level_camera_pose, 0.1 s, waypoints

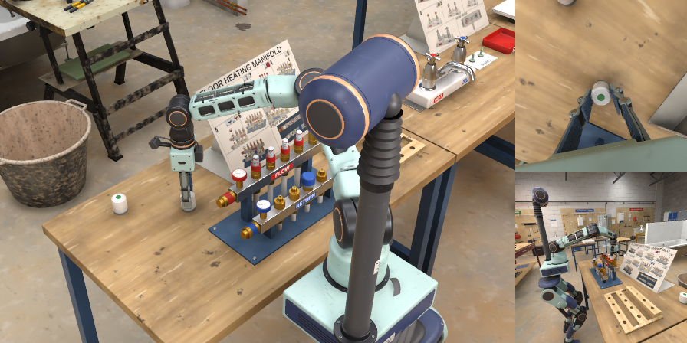R -196 1208 1416, 0 100 -1, 1 1 100, 39. Base. Camera 1253, 0 62 78, 100 0 0
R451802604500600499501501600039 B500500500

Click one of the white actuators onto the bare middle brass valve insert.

R453790604500600499502501600029 B500501500
